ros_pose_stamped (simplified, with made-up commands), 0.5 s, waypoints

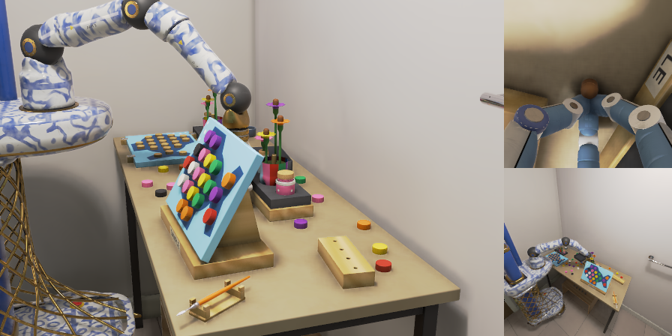R 498 -396 17, -1 -6 -100, 98 -18 1, 0, tips 0 -5 146, 5 5 146, -6 4 146. Base. Camera 141 -1730 535, 27 91 -30, 96 -28 -1
pose: {position: {x: 0.4979, y: -0.3962, z: 0.0171}, orientation: {x: 0.769, y: 0.638, z: -0.022, w: 0.022}}
gripper: {position: 0.0000}
thumb: {thumb_x: 0.0000, thumb_y: -0.0049, thumb_z: 0.1463}
index: {index_x: 0.0054, index_y: 0.0047, index_z: 0.1464}
middle: {middle_x: -0.0063, middle_y: 0.0043, middle_z: 0.1462}
base: {forward: 0.0000, left: 0.0000, turn_left: 0.000}

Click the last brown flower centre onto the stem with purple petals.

pose: {position: {x: 0.4940, y: -0.3789, z: 0.0286}, orientation: {x: 0.763, y: 0.645, z: -0.016, w: 0.015}}
gripper: {position: 0.0058}
thumb: {thumb_x: 0.0000, thumb_y: 0.0091, thumb_z: 0.1383}
index: {index_x: -0.0115, index_y: -0.0063, index_z: 0.1352}
middle: {middle_x: 0.0092, middle_y: -0.0055, middle_z: 0.1356}
